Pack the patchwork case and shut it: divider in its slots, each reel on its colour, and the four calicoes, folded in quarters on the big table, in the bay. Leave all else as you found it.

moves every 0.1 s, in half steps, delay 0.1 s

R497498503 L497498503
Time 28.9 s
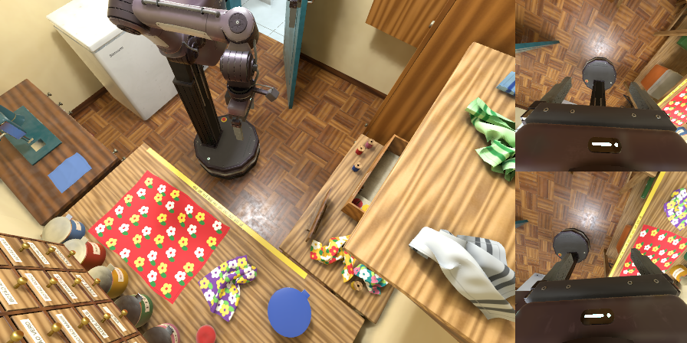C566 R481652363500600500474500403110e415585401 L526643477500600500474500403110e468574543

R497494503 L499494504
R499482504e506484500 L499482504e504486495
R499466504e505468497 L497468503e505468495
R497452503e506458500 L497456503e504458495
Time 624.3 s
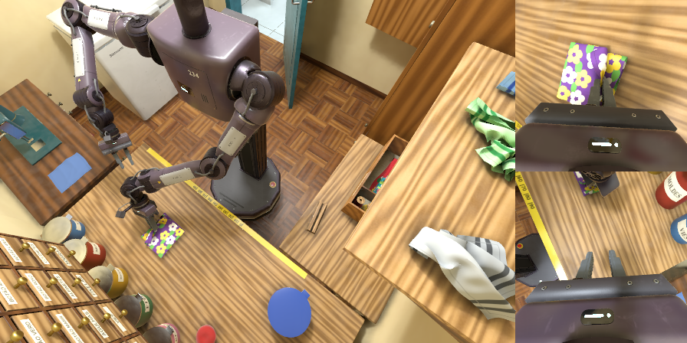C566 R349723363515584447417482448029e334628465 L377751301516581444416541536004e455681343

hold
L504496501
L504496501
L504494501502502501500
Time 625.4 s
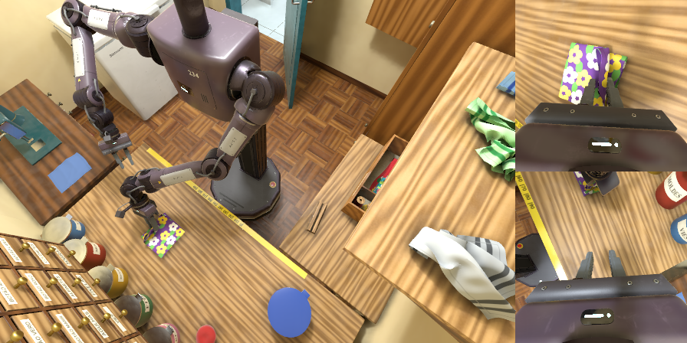C566 R349723363515584447417482448029e334628465 L377751301515582444417541537021e456681343

hold
L501498504501502504500
L496498507504502507500
L491498510506504508500
L488500511507506510500
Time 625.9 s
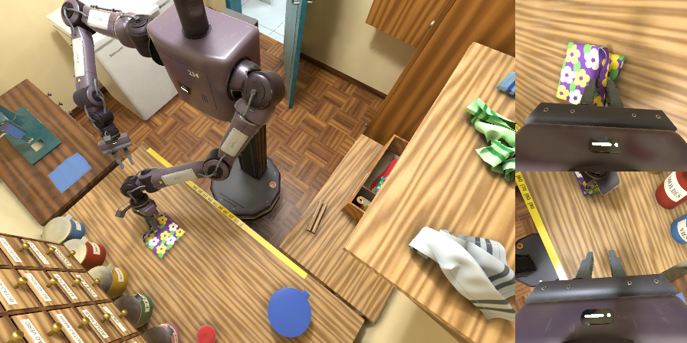C566 R349723363515584447417482448029e334628465 L376750302512583446416537539021e457682343

L486500513508508515500
L484498514508508517500
L481498517510508515500
L481496517510508515500
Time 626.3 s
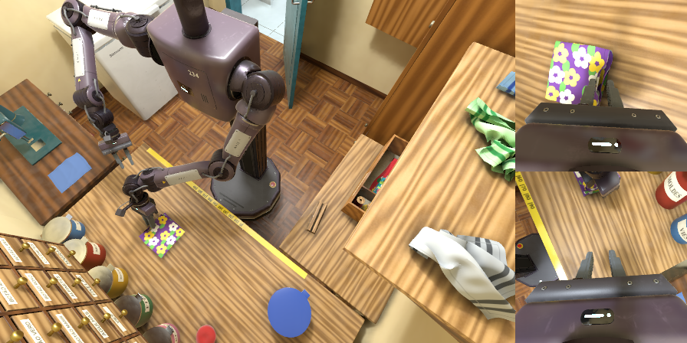C566 R349723363515584447417482448029e334628465 L372751305499587451415525546021e460685343

L485490515508508515500
L492480508507506512505
L499470504506504510500
L502462501506504508509
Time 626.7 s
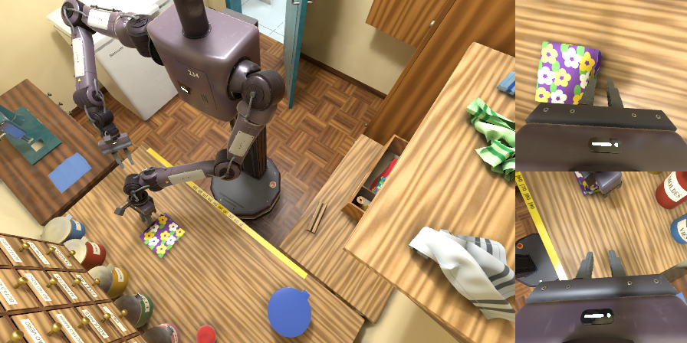C566 R349723363515584447417482448029e334628465 L369748307488590457416514552021e464687345

L507460498506504508500
L510460494504504507504
L519470485505504504500
L529480473506502502503
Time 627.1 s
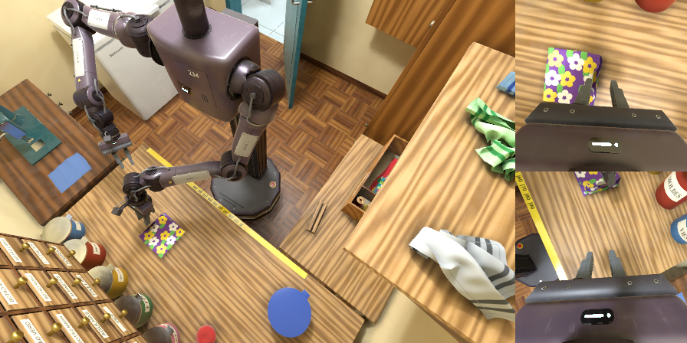C566 R349723363515584447417482448029e334628465 L370739306482590461417507555034e469690345

L534486468506502502500
L536486467505502504504
L538486467505504504500
L536486469504504501500
